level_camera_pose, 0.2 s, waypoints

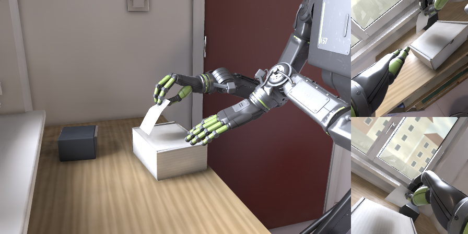R -42 269 960, -69 64 -33, -59 -77 -24, 0, tips 15 43 123, 21 54 125, 4 55 125, -12 50 120, -28 51 109. L 131 346 827, -11 98 15, 99 9 12, 30, tips 56 -104 74, 26 -144 97, 5 -153 102, -18 -145 98, -39 -123 85. Base. Camera 458, 0 31 95, 100 1 0
R489567490431564467441423476000t500500500i500500500m500500500r500500500l500500500 L533587457489598515599509512030t500500500i500500500m500500500r500500500l500500500 B500500500

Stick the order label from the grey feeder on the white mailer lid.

R492568491431564466441423475000t501508497i499493497m501497499 Ll500500501
